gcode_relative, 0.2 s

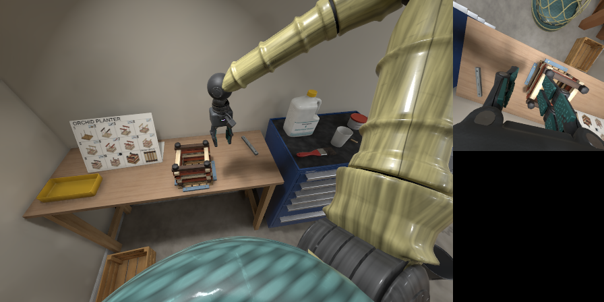R 604 -260 306, 0 0 -100, 19 98 0, 48. Base. Head -27 46. Camera 121 -38 780, 62 -32 -72, -45 -89 0

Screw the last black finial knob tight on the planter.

G91 G1 X-1.9 Y0.1 Z1.7 A-0.4 B-0.1 C1.5 S48.5
